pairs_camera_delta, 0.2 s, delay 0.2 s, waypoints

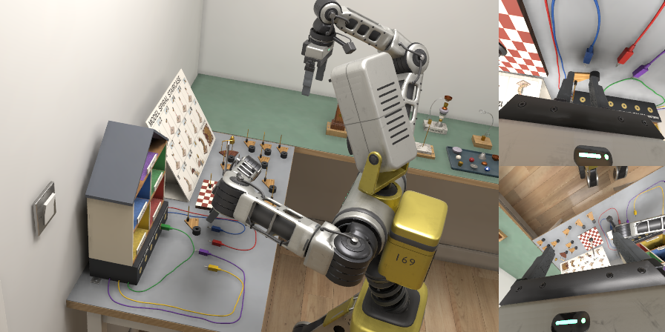R 176 -229 1631, -12 83 54, -40 46 -80, 110. L -111 146 1764, -52 66 54, -21 51 -83, 29. Base. Camera 1142, 12 -83 -54

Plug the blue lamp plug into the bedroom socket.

R: position x=+0 y=+0 z=+0 | L: position x=+36 y=+12 z=-7 rotation rx=-0.4 ry=+1.4 rz=+1.1
